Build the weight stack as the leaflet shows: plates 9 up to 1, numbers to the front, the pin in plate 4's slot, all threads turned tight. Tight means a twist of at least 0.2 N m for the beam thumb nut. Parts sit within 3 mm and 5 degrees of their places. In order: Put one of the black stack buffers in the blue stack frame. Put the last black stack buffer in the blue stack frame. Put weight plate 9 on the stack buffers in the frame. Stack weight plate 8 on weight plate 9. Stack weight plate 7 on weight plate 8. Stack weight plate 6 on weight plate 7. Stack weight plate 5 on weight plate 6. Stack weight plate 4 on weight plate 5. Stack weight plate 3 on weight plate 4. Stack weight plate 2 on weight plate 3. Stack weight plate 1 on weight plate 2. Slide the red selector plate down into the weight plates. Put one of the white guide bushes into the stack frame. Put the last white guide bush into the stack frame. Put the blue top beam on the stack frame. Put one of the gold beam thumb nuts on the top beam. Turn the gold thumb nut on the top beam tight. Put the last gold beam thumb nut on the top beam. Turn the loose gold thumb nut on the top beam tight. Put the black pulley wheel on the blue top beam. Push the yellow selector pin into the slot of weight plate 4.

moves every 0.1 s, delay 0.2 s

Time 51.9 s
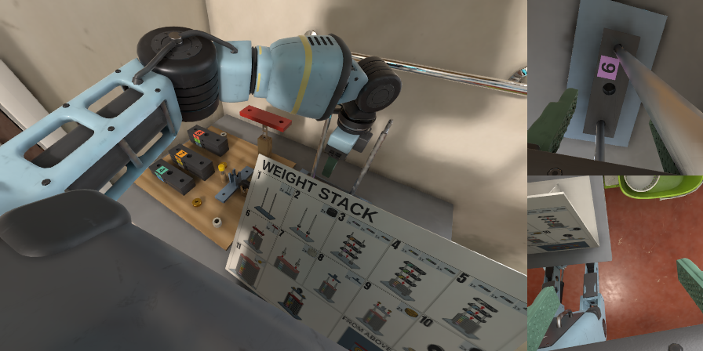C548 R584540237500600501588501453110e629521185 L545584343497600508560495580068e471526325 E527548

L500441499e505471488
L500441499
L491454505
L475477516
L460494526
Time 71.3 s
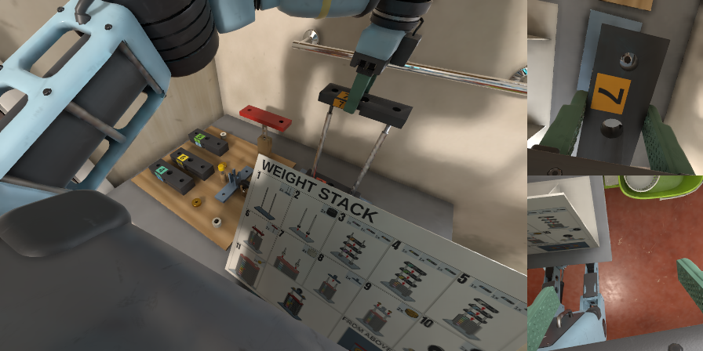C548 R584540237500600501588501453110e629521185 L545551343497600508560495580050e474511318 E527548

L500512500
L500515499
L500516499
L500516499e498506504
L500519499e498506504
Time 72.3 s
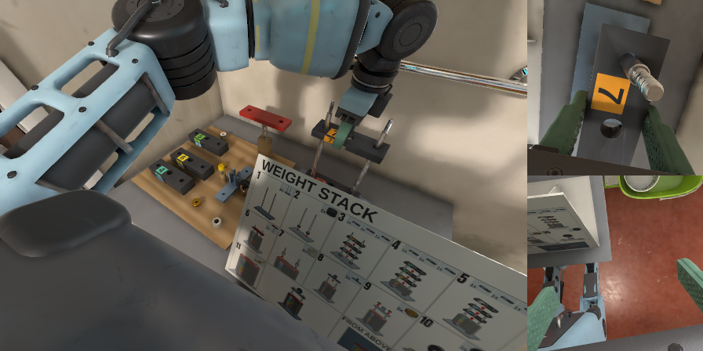C548 R584540237500600501588501453110e629521185 L546579343497600508561495579050e471523325 E527548

L500551499499500500500e502527505
L500547500e503524503
L500545500e503525502
L500530500e503518501
L500516499e501508500
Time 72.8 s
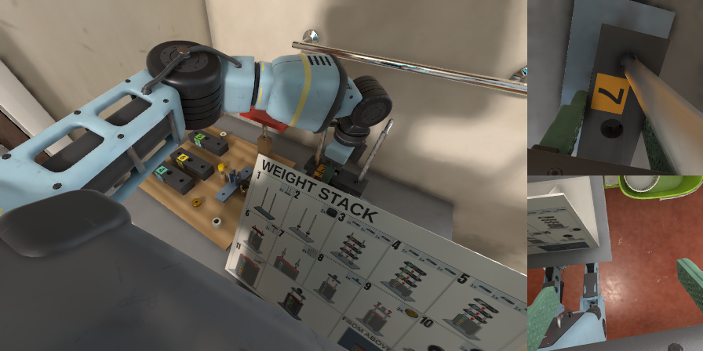C548 R584540237500600501588501453110e629521185 L546607343497600508561496579050e473537326 E527548

L500504499e500501500
Le501500500
L500501500
hold
L500504500501500500518
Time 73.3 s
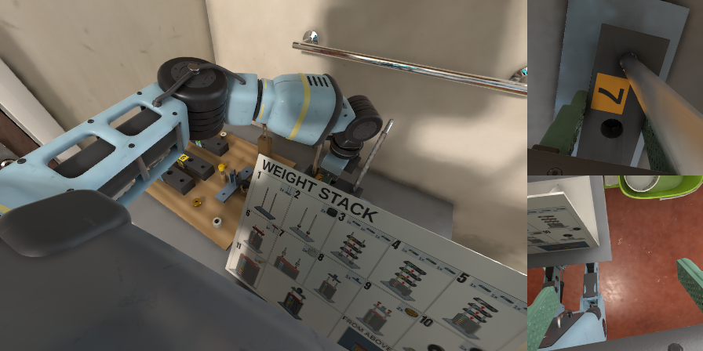C548 R584540237500600501588501453110e629521185 L546611343497600507561496579050e473540327 E527548

hold
L500501500
hold
L500498500
L500492500
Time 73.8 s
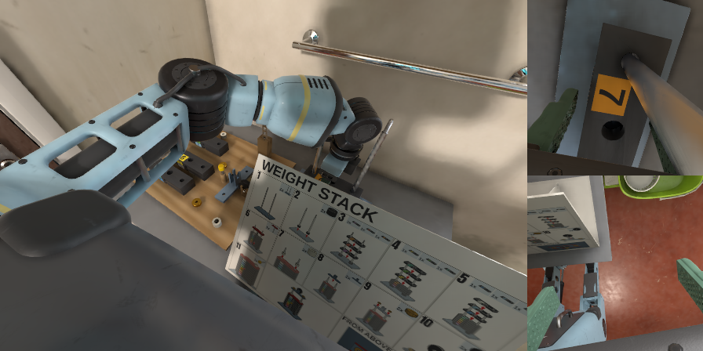C548 R584540237500600501588501453110e629521185 L546612343497600508561496579068e473540327 E527548

L500481500
L500467500
L500457500e496475498
L500451500e497473497
L499449500e498474496
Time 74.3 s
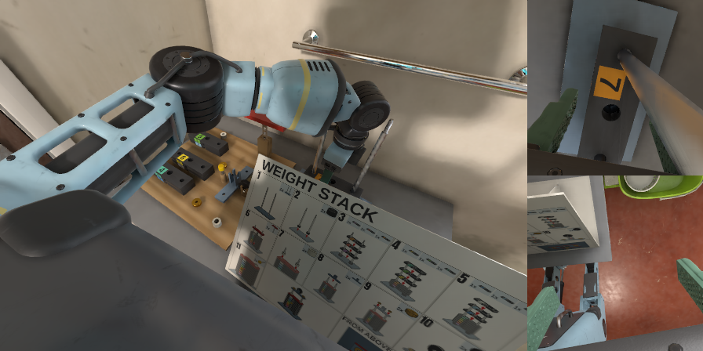C548 R584540237500600501588501453110e629521185 L546599343497600508561495579068e472533326 E527548

L499450500e498476495
L500448500e501475494
L500450499e502478492
L501449499e503477490
L501450500e506477488
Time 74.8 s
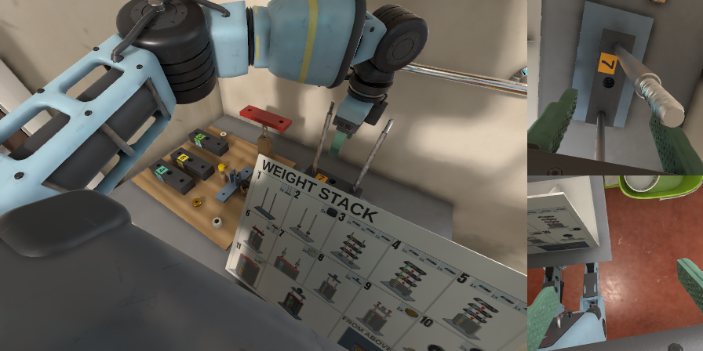C548 R584540237500600501588501453110e629521185 L545571343497600508561495579068e472520323 E527548

L498451501e504478488
L484462505e489483497
L468476509e470487506
L452487515
L444494517
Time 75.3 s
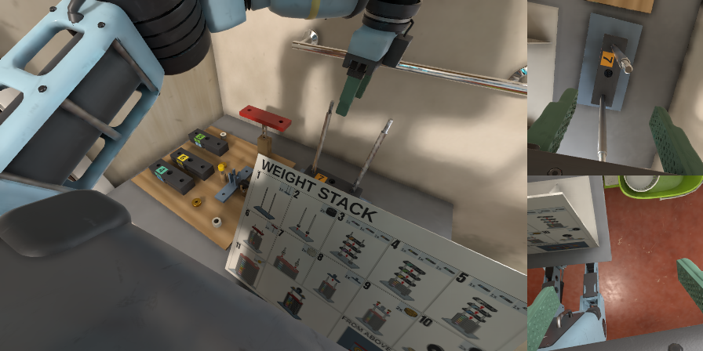C548 R584540237500600501588501453110e629521185 L539549345498600508561495579068e467509321 E527548

L441500518
L442505518e444504509
L443511518e447507506
L443516517499499501500e449512504
L445522516e452516502
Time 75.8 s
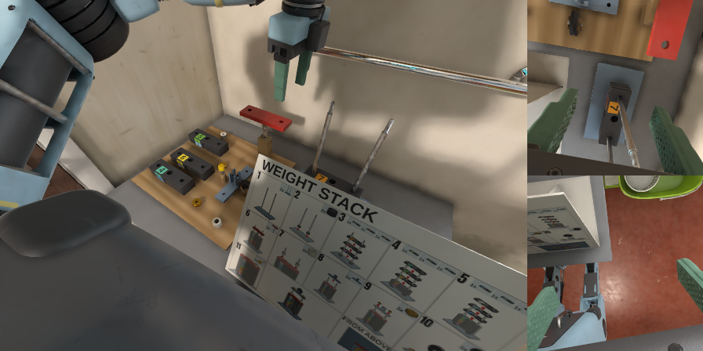C548 R584540237500600501588501453110e629521185 L508550355498600509561495579068e438511328 E527548

L447526516498499501500e455517499
L448530515498499501500e458518497
L450532515498498501500e461518495
L451533515
L452535514499499502500
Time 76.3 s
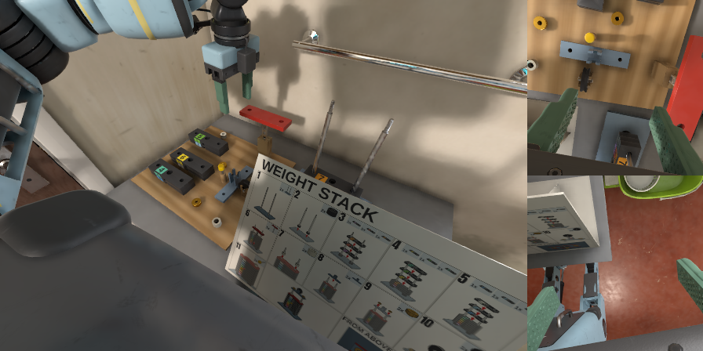C548 R584539237500600501588501453110e629521185 L479565364496600506559498581068e413520327 E527548

L452536514499499502500
L453536515499499501500
L454537515
L454539514e475516488
L457541513e480514489
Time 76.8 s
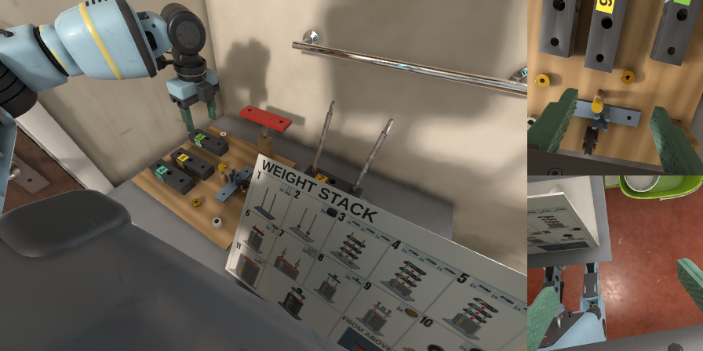C548 R584540237500600501588501453110e629521185 L451586373494600504558500582068e396532323 E527548

L463543511
L475539508
L486532505
L494517502
hold
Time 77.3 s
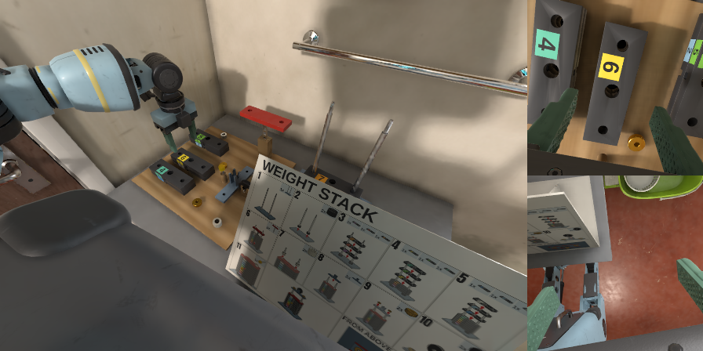C548 R584540237500600501588501453110e629521185 L436607378494600504558500582068e389539319 E527548

hold
L501500500
hold
L500500500
L500508500
L500523500
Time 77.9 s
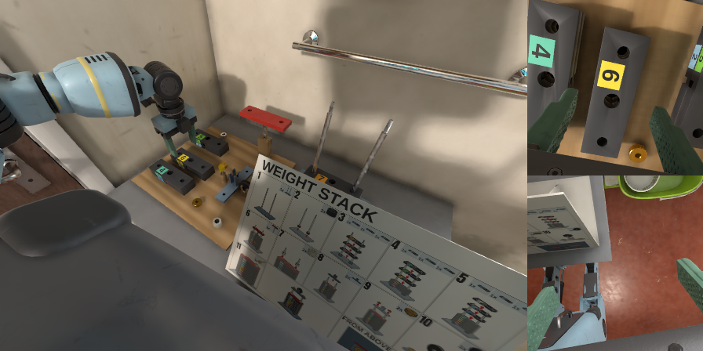C548 R584540237500600501588501453110e629521185 L436607378494600504557500582068e389540319 E527548

L500533501
L500534500e505507504
L500525500500500499500
L500512500
hold
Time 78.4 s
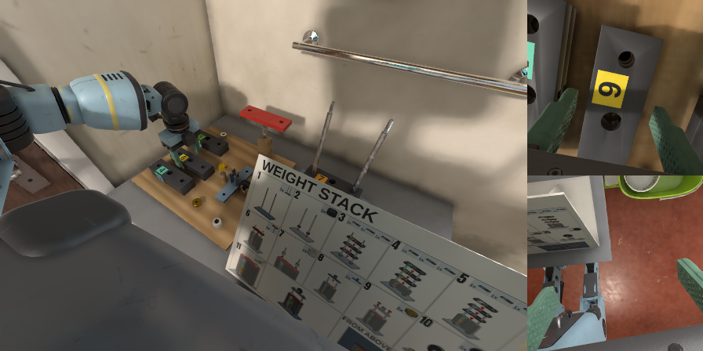C548 R584540237500600501588501453110e629521185 L436622378494600504557500582068e391543320 E527548

hold
hold
L500500500500500500460
L500500500500500500460
L500500500500500500460
L500500500500500500460
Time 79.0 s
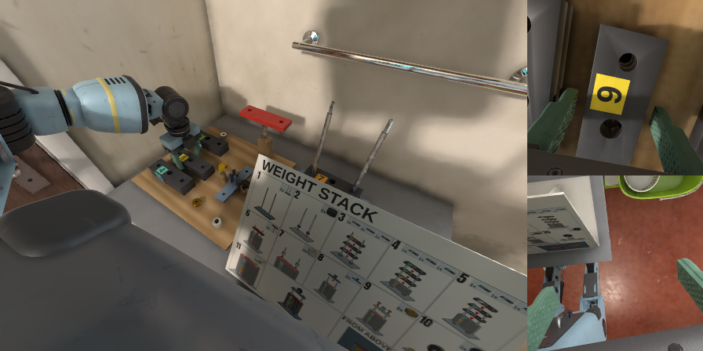C548 R584540237500600501588501453110e629521185 L436622378494600504557500582050e391544320 E527548

L500500500500500500490
L500500500500500500490
L500492500500500500490
L500478500
L505463500
L511452497
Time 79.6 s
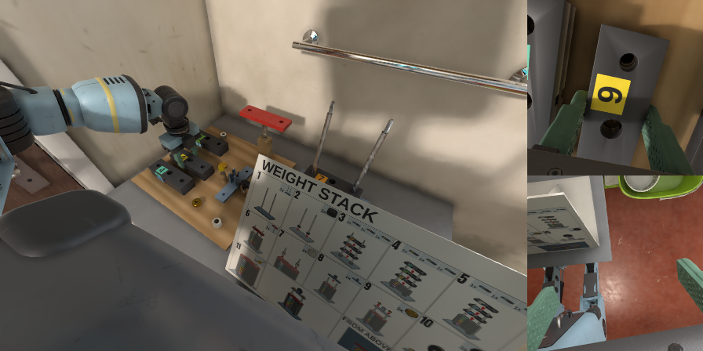C548 R584540237500600501588501453110e629521185 L436619377494600504557500582050e390543319 E527548

L519450494
L528451492e510482506
L536453489500500500500e516481509
L541454488e520481511
L542456487e522483510
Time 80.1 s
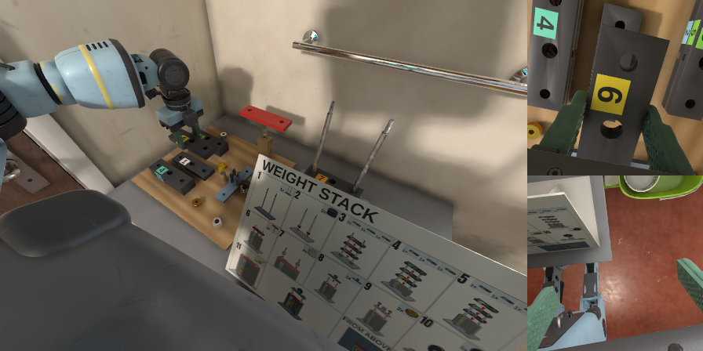C548 R584540237500600501588501453110e629521185 L447595374494600504557500582050e393535321 E527548

L542458486e524482510
L543458486e528479510
L543459487501501500500e529480509
L543459487501501499500e530479507
L544458487501501498500e531477505
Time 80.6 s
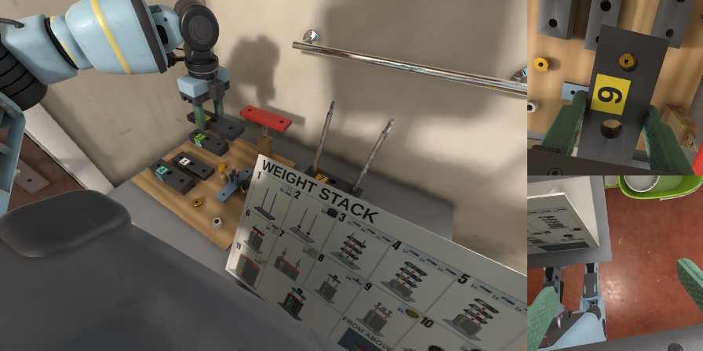C548 R584540237500600501588501453110e629521185 L470574367494600505558500582050e407525326 E527548

L544461486501501499500e534479504
L545462486502502499500e537479503
L547467485e539481501
L549469485502501499500e542481499
L551475484501501499500e545484497
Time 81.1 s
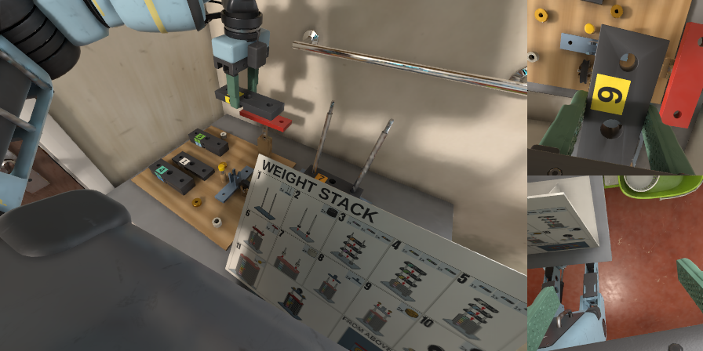C548 R584540237500600501588501453110e629521185 L494555359496600507560497580050e427514328 E527548

L553479483e548487495
L555485483500501499500e550489492
L555491483e551493490
L555496483e552496487
L555501482e552502485
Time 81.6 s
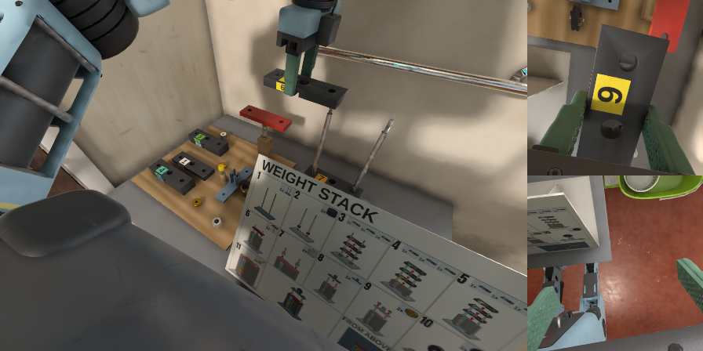C548 R584540237500600501588501453110e629521185 L523546350497600507561496579050e453508325 E527548

L547505484e545504485
L533510489501500500500
L518509495
L506504499500500499500
L500498500
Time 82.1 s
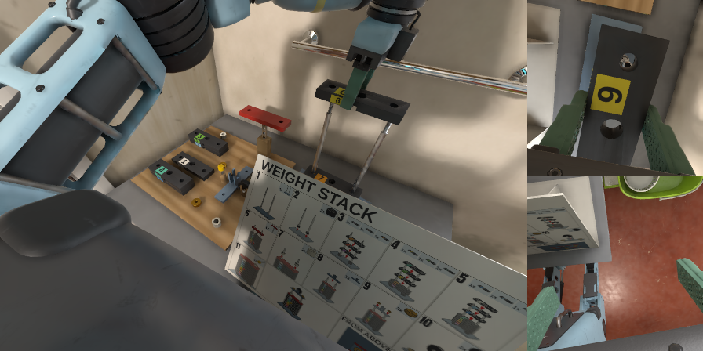C548 R584540237500600501588501453110e629521185 L545551343496600508561496579050e474510318 E527548

hold
hold
hold
hold
L499497499
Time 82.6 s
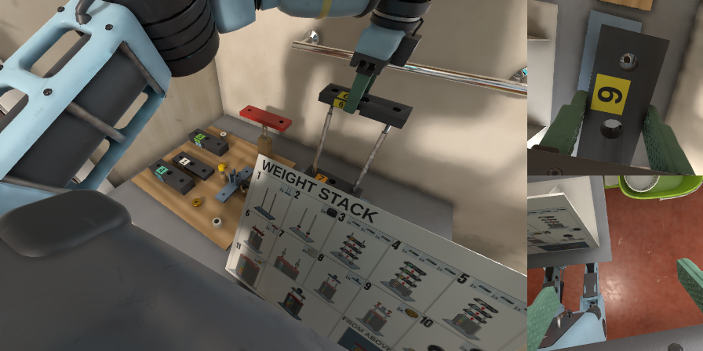C548 R584540237500600501588501453110e629521185 L545551343497600508561496579050e474511318 E527548

hold
L499497499
hold
hold
L501497499500500499500
L502499499
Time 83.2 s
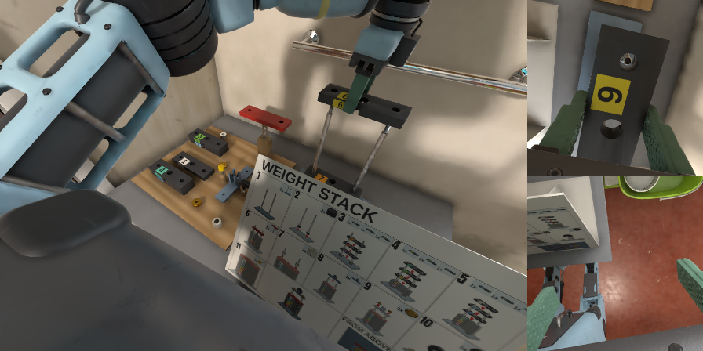C548 R584540237500600501588501453110e629521185 L545551343497600508561496579050e474511318 E527548

L501505499
L501512500
L500515500
L500515499
L499516499
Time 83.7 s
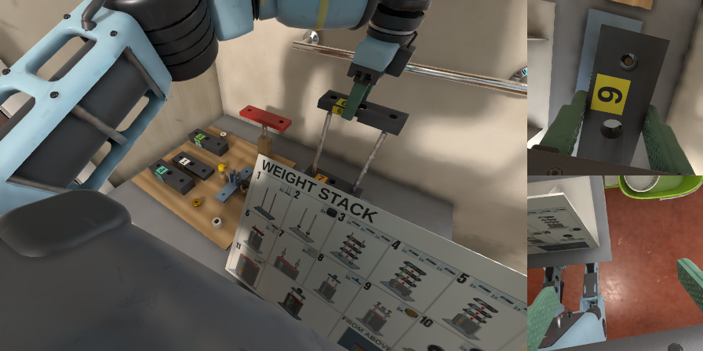C548 R584540237500600501588501453110e629521185 L545557343497600508561495579050e473513320 E527548

L500519499e497506504
L500528499e495512506
L500536499e497517508
L499544500e497520508
L500544500e498519506
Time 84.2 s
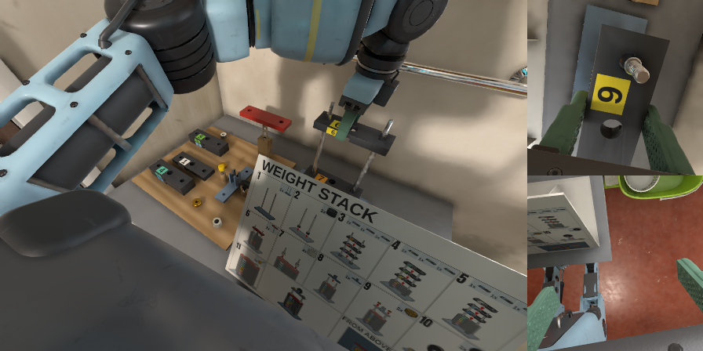C548 R584540237500600501588501453110e629521185 L545572343497600508561495579050e472520324 E527548

L500546499e499523506
L500544499e500522505
L499545499e501523504
L500538500e502519502
L500527499e502514501
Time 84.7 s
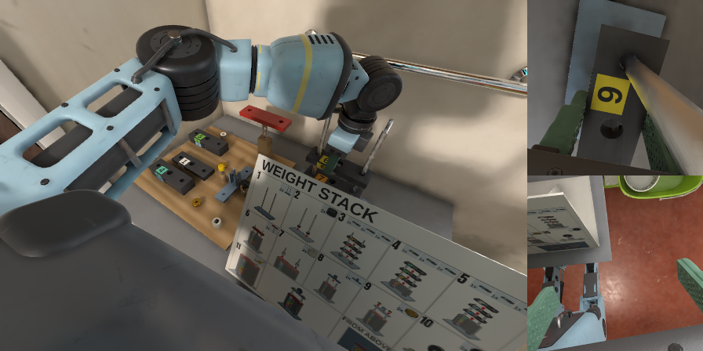C548 R584540237500600501588501453110e629521185 L545598343497600508561495579050e472532326 E527548

L500516499e501510501
L500504500500501499500e500503501
Le499501501
hold
hold
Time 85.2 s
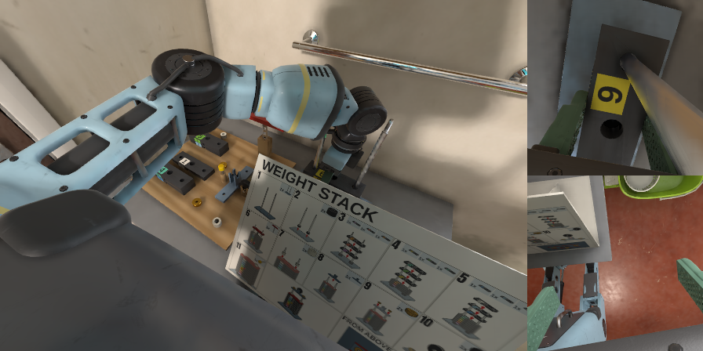C548 R584540237500600501588501453110e629521185 L545607343497600508561495579050e473537327 E527548

L500504500500500500518
hold
hold
hold
L500497500
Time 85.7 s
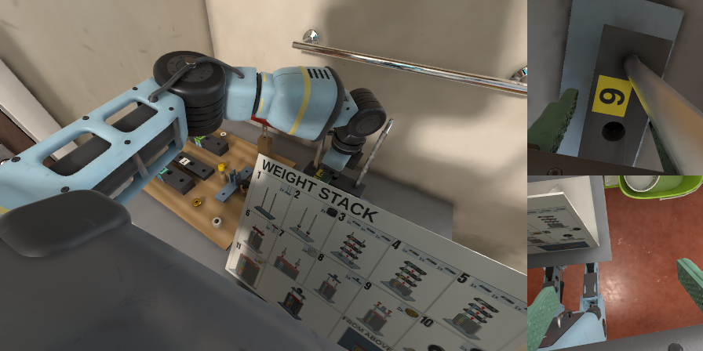C548 R584540237500600501588501453110e629521185 L545608343497600507561496579068e473538327 E527548

L500490500
L500481500
L500465500e497479498
L500451500e497471496
L500443499
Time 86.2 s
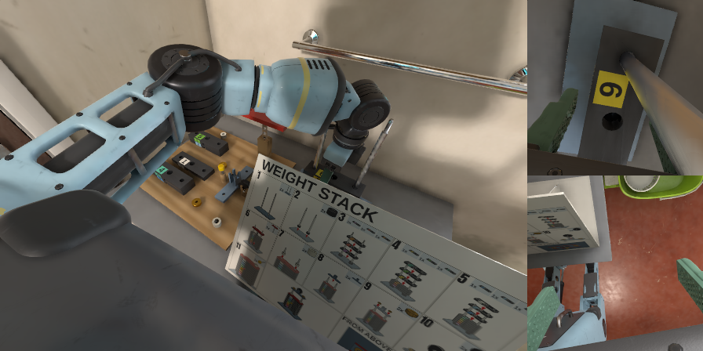C548 R584540237500600501588501453110e629521185 L545599343497600508561496579068e472533326 E527548

L500442499500500500500
L500442500
L500442500e504473490
L500442499e505472487
L497445501e505476488
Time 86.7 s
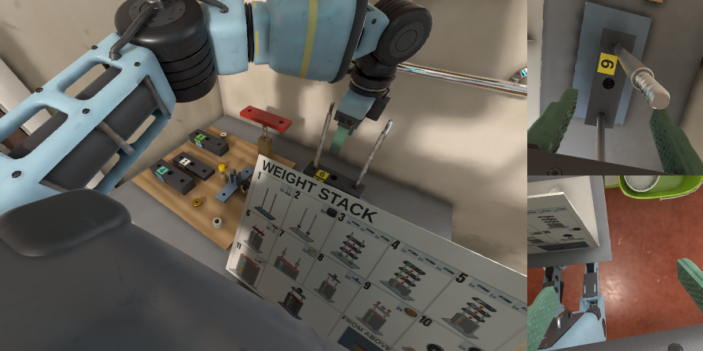C548 R584540237500600501588501453110e629521185 L545565343498600508561495579068e472518323 E527548

L483464510e490484498
L467487521e472493509
L454499530e461499515
L449501532499499501500e459502514
L447503532e458504512
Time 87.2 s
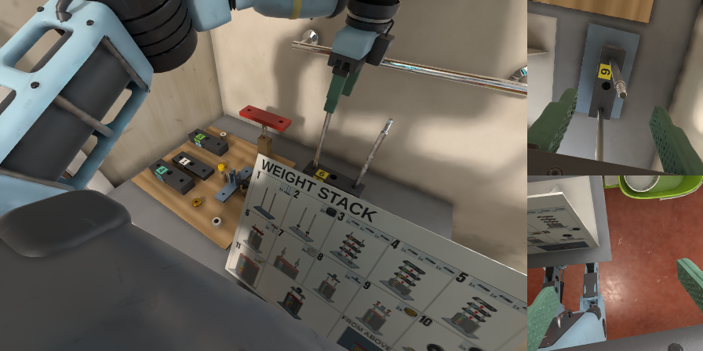C548 R584540237500600501588501453110e629521185 L533552351498600508561495579068e462511324 E527548

L448505532499499501500e460506510
L449510532e461508508
L449514531499499501500
L450519530499499501500
L452523530499498501500
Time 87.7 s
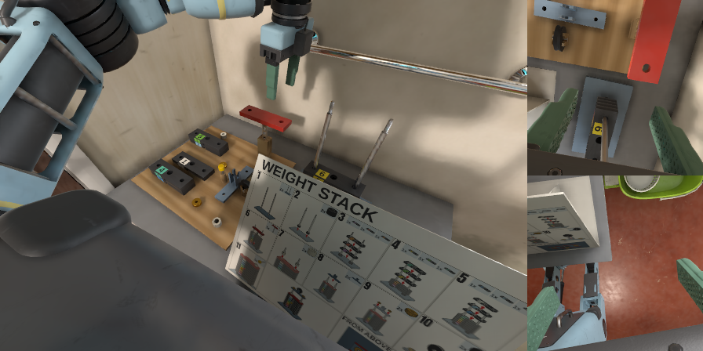C548 R584540237500600501588501453110e629521185 L505556369496600506560497580068e441515329 E527548

L454526529e473513503
L454529529
L455530528499499501500
L455532528
L456532528
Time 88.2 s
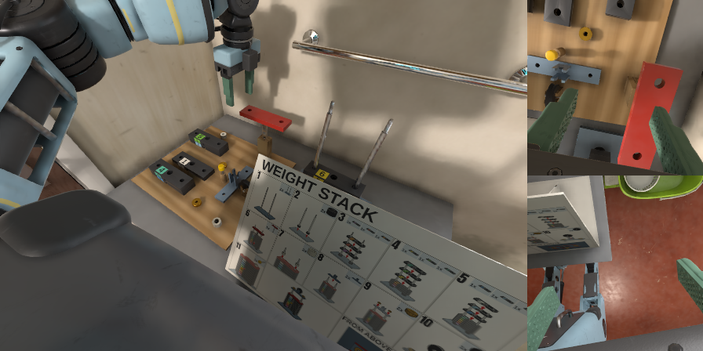C548 R584540237500600501588501453110e629521185 L480571385495600505558499582068e426523331 E527548

L456533528e485516500
L457533527e490513500
L458535526
L461538525
L465543523500500500500
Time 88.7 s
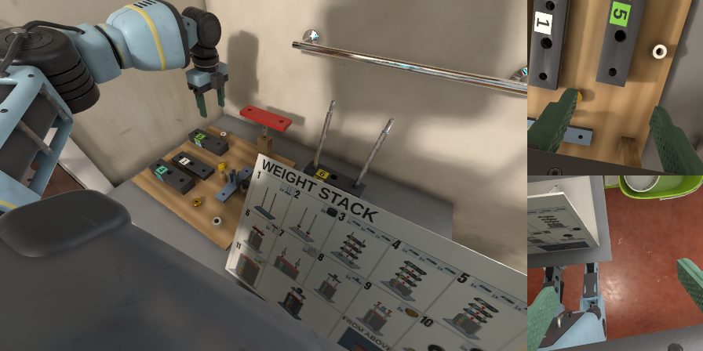C548 R584540237500600501588501453110e629521185 L456589400494600504557500582068e419533332 E527548

L476538516
L488530509
L496516504
L499505501
hold
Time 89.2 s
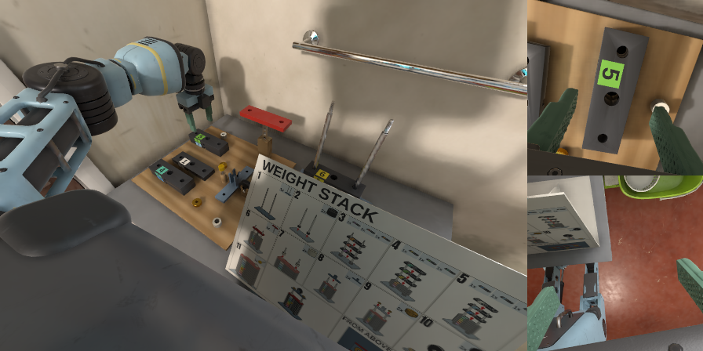C548 R584540237500600501588501453110e629521185 L445607407494600504557500582068e422543333 E527548

hold
hold
hold
L501500500
L501500501
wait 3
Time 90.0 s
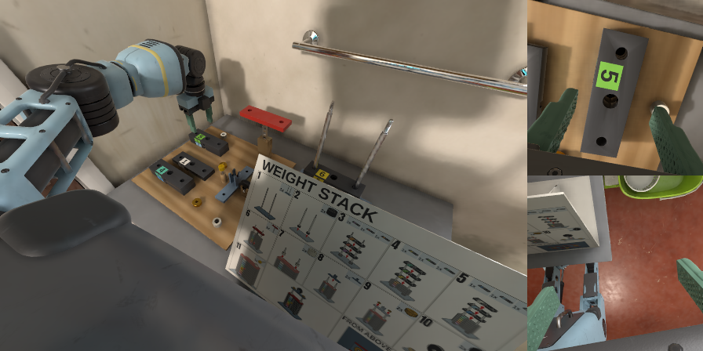C548 R584540237500600501588501453110e629521185 L445607407494600504557500582068e422543333 E527548

L500516499
L501532498500499500500
L501538499
L501532500
L500519499e504507501
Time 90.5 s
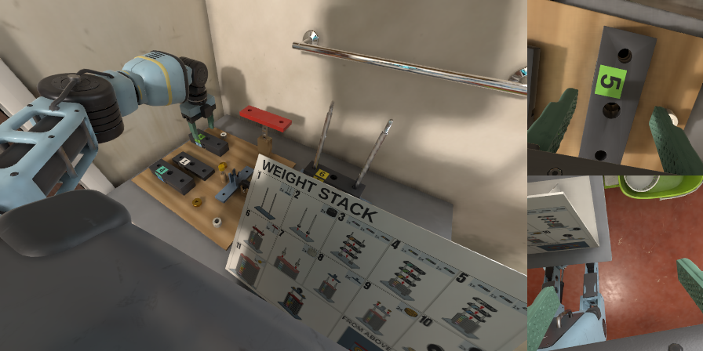C548 R584540237500600501588501453110e629521185 L445618407494600504557500582068e423548333 E527548

L499506500
L500500500
hold
L500500500500500500460
L500500500500500500460
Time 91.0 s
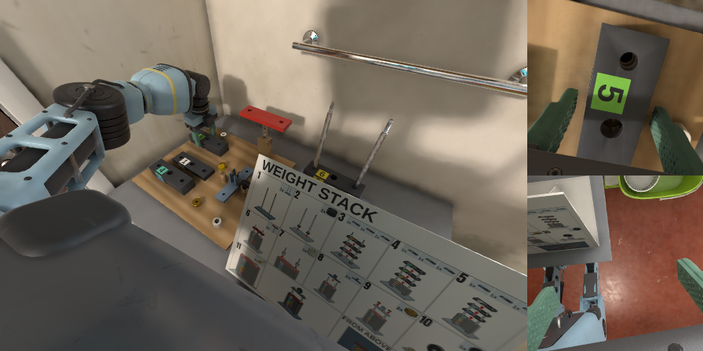C548 R584540237500600501588501453110e629521185 L445623407494600504557500582068e424550333 E527548

L500500500500500500460
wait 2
L500500500500500500460
L500500500500500500460
L500500500500500500490
L500497500500500500490
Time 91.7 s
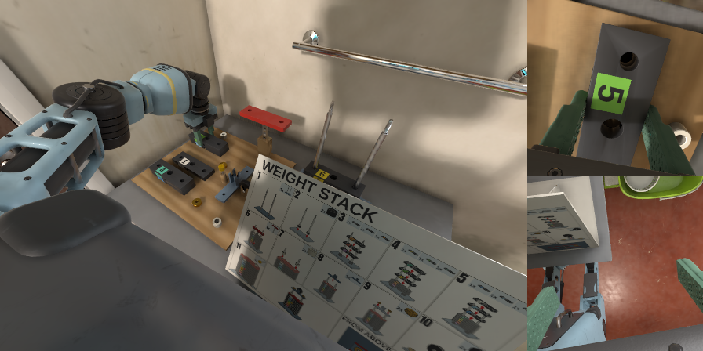C548 R584540237500600501588501453110e629521185 L445623407494600504557500582050e424550333 E527548

L500485500500500500490
L501470500
L504456498
L508449494
L514445491e492472497
L519443488e495471497
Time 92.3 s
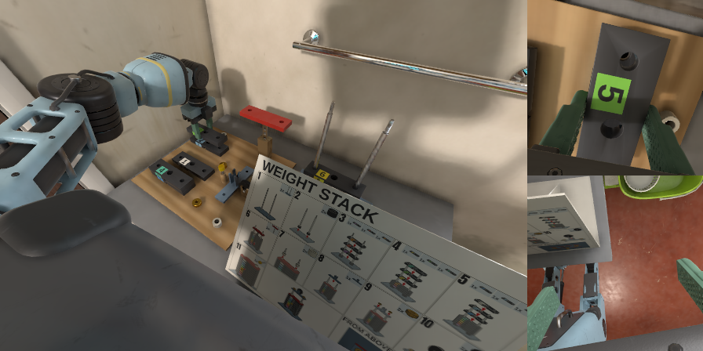C548 R584540237500600501588501453110e629521185 L446608406494600504557500582050e421543333 E527548

L523444485500501499500e497473497
L524444484e500475497
L525445483500501499500e504474497
L527446483501501500500e508475497
L529447482501501500500e511476497
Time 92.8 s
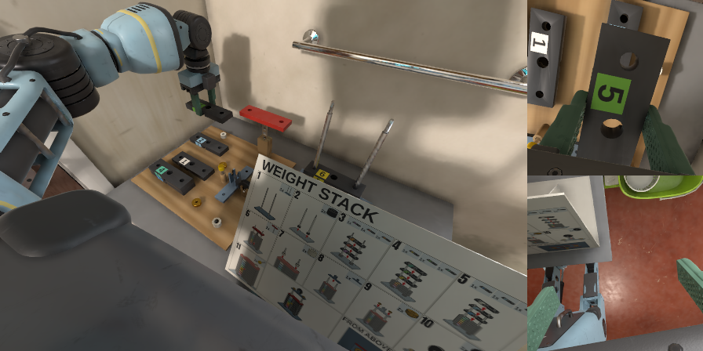C548 R584540237500600501588501453110e629521185 L456582399494600505558499582050e419529331 E527548

L531450481e514477496
L535453479500501499500e517478496
L539459475500501499500e519479496
L543465473501501499500e520483497
L546472471e523485497
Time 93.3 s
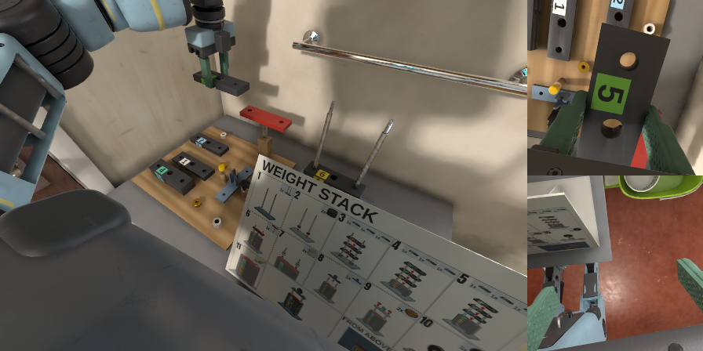C548 R584540237500600501588501453110e629521185 L473557389495600506559498581050e427517329 E527548

L548480470500501500500e525488496
L548486469500502500500e526489496
L550491469e528491496
L551495468e530493495
L550497468500500499500e532495495
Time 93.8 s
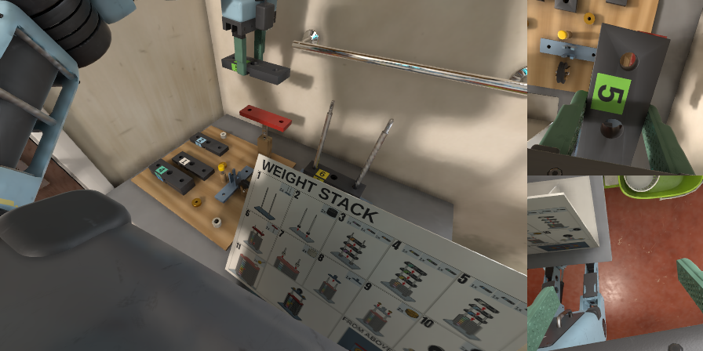C548 R584540237500600501588501453110e629521185 L498546373495600507561497579050e441510327 E527548

L549499469e534498494
L550497469e537495490
L550498468e540496488
L550500468e540499486
L547503470e540501485
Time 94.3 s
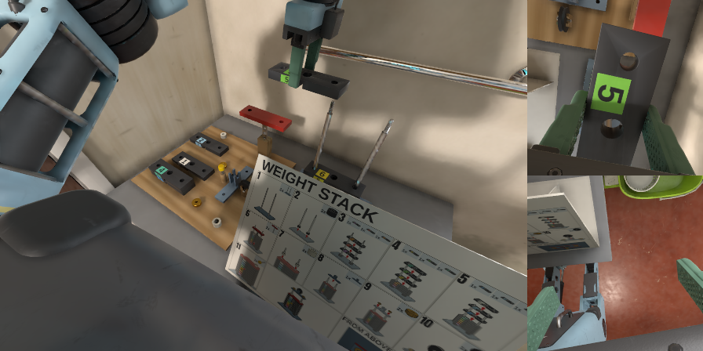C548 R584540237500600501588501453110e629521185 L528546354496600507561497579050e460509323 E527548

L536507477e529504488
L523509485e519504493
L510506493
hold
hold
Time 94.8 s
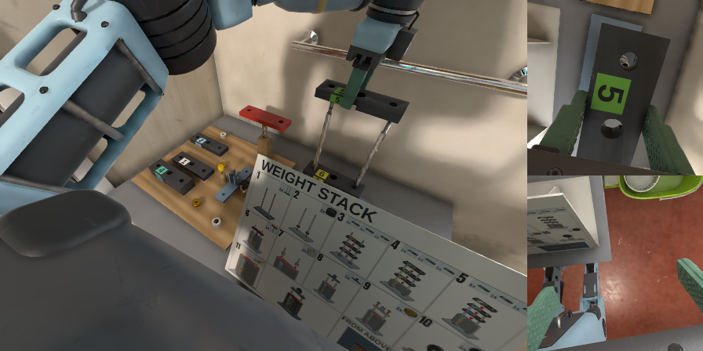C548 R584540237500600501588501453110e629521185 L545551343496600507561497579050e475511318 E527548

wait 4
L499496499
hold
hold
L500497499
hold
hold
L502498499
L502503499
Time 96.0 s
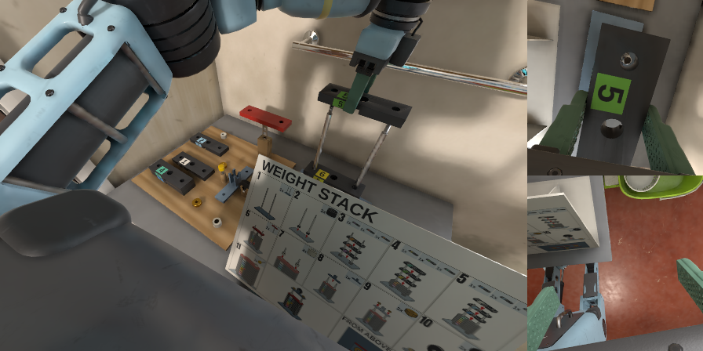C548 R584540237500600501588501453110e629521185 L545551343496600507561497579050e475511318 E527548

L501510499
L500514499
L499515499
L499515500
L500516500
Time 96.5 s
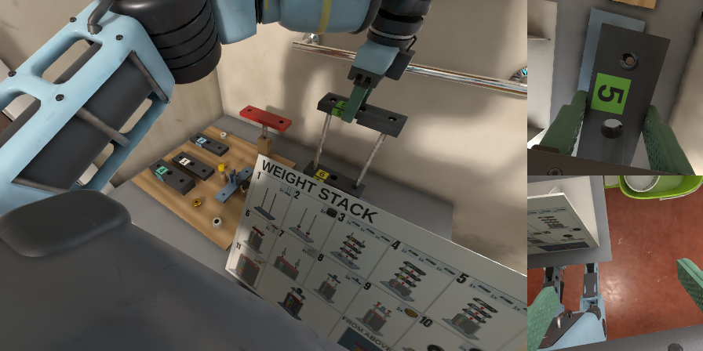C548 R584540237500600501588501453110e629521185 L546558343496600507561497579050e474514320 E527548

L500525499e496509505
L500539499e495514507
L500549499e496521509
L500554500e498528509
L500553499e499527507
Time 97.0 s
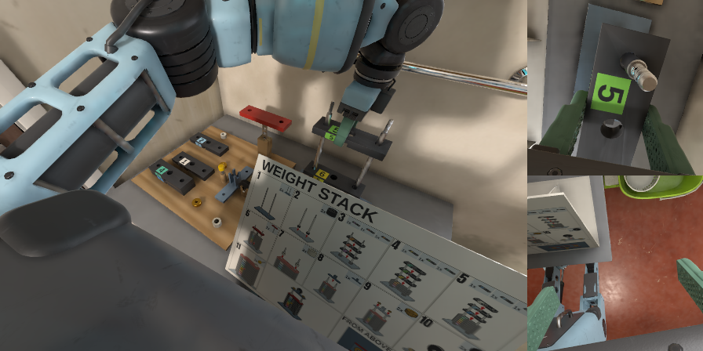C548 R584539237500600501588501453110e629521185 L545580343496600507561497580050e472521323 E527548

L500551499500501499500e500524505
L499542499e501521504
L499526499e501515503
L500509499e501505501
Le501500500
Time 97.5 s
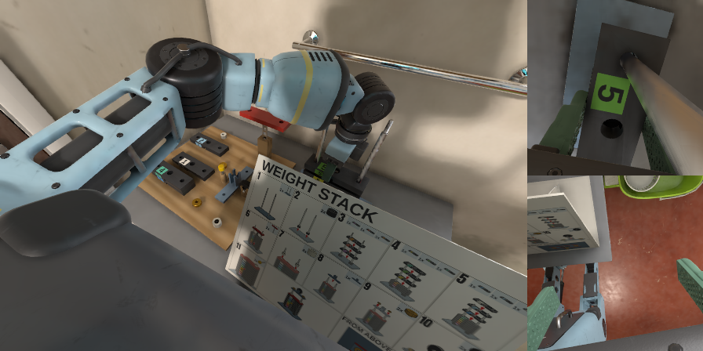C548 R584540237500600501588501453110e629521185 L545602343496600507561497579050e473534326 E527548

hold
hold
hold
L500503500501500500518
hold
hold
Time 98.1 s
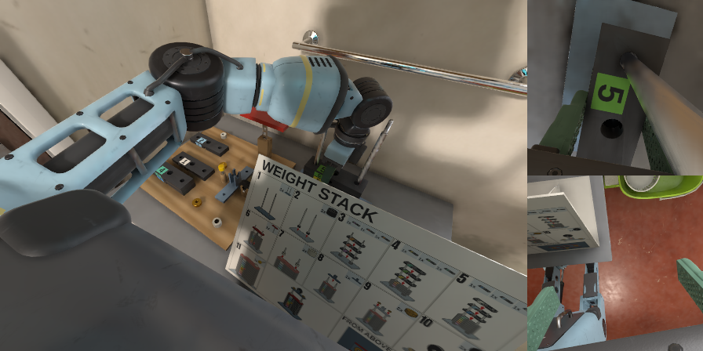C548 R584540237500600501588501453110e629521185 L546603343496600507561497579050e473535326 E527548

hold
L500495500
L500487500
L500474500
L500460500e498478497
